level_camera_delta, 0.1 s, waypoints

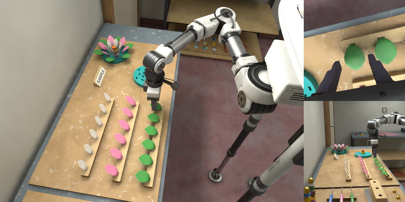R 46 782 642, 7 100 -1, -15 0 -99, 54. Base. Camera 1652, 3 77 64, 100 -4 0

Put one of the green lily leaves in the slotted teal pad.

R501515500 B500500500
